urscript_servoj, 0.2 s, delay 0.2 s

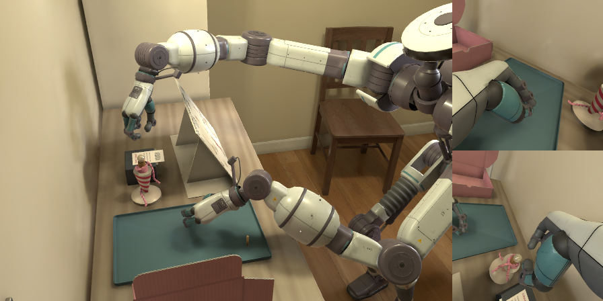R joints 133 50 -87 63 100 -66 -15, 940 -415 1028, -3 0 -100, 88 47 -3, 13, tips 24 35 133, 26 82 135, 9 55 93. L joints 82 8 -49 90 13 -65 94, 892 -189 838, 27 -67 -69, -93 -38 0, 0, tips 21 -51 152, 34 -64 155, 9 -64 154. Torso joints 318. Base. Camera 1269 715 1759, -40 -71 -57, -87 50 0
servoj([2.3132, 0.8714, -1.5248, 1.1059, 1.7526, -1.1549, -0.2705]) # right
rq_move(227) # right
set_thumb([0.024, 0.035, 0.133]) # right
set_index([0.026, 0.082, 0.135]) # right
set_middle([0.009, 0.055, 0.093]) # right
servoj([1.4286, 0.1454, -0.8536, 1.5671, 0.2237, -1.1391, 1.6321]) # left
rq_move(255) # left
set_thumb([0.021, -0.051, 0.152]) # left
set_index([0.034, -0.064, 0.155]) # left
set_middle([0.009, -0.064, 0.154]) # left
set_torso([0.318])
set_base([0.000, 0.000, 0.0000])

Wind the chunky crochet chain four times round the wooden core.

servoj([2.3415, 0.7701, -1.5155, 0.8215, 1.8101, -1.2220, -0.4557]) # right
set_middle([0.009, 0.055, 0.092]) # right
servoj([1.4319, 0.1452, -0.8524, 1.5692, 0.2258, -1.1426, 1.6310]) # left
set_thumb([0.022, -0.053, 0.153]) # left
set_index([0.033, -0.063, 0.154]) # left
set_middle([0.009, -0.063, 0.153]) # left
set_torso([0.316])
set_base([0.000, 0.000, -0.0004])
